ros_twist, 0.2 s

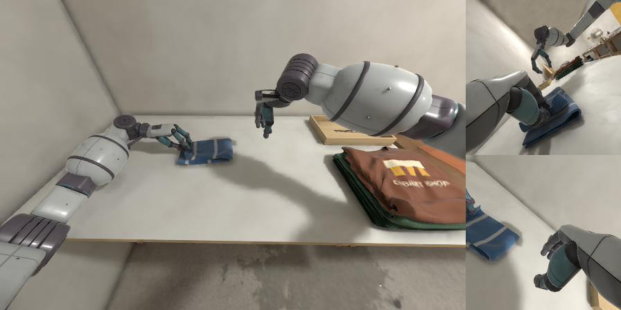R 789 -121 158, 1 0 -100, 98 19 1, 52, tips 21 22 153, 29 94 154, 6 94 155. L 814 213 44, 3 -64 -77, -4 76 -64, 0, tips 22 -45 153, 30 -64 155, 7 -63 155. Base. Head 0 42. Camera 244 0 505, 74 0 -67, 0 -100 0

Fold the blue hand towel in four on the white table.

right_twist: {linear: {x: 0.000, y: 0.000, z: 0.000}, angular: {x: 0.00, y: 0.00, z: 0.00}}
right_gripper: {position: 0.052}
right_thumb: {thumb_x: 0.000, thumb_y: 0.000, thumb_z: 0.000}
right_index: {index_x: 0.000, index_y: 0.000, index_z: 0.000}
right_middle: {middle_x: 0.000, middle_y: 0.000, middle_z: 0.000}
left_twist: {linear: {x: 0.000, y: -0.005, z: 0.011}, angular: {x: 0.00, y: 0.00, z: 0.00}}
left_gripper: {position: 0.000}
left_thumb: {thumb_x: 0.000, thumb_y: 0.000, thumb_z: 0.000}
left_index: {index_x: 0.000, index_y: 0.000, index_z: 0.000}
left_middle: {middle_x: 0.000, middle_y: 0.000, middle_z: 0.000}
cmd_vel: {linear: {x: 0.000, y: 0.000}, angular: {z: 0.00}}
head: {pan: 0.00, tilt: 0.00}
